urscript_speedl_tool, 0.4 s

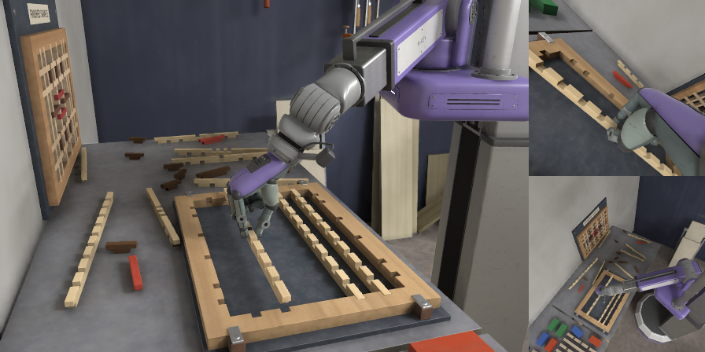R -21 353 700, -1 100 4, -96 0 -29, 0, tips 16 39 122, 16 61 122, 7 33 74, -8 29 67, -17 31 59. Base. Camera 1202, 0 34 94, 100 0 0

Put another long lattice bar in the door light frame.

speedl(in_tool([-0.001, 0.000, 0.019, 0.00, 0.00, 0.00]), a=5)
rq_move(255)
set_thumb([0.000, 0.000, 0.000])
set_index([0.000, 0.000, 0.000])
set_middle([0.000, 0.000, 0.000])
set_ring([0.000, 0.000, 0.000])
set_little([0.000, 0.000, 0.000])
set_base([0.000, 0.000, 0.000])
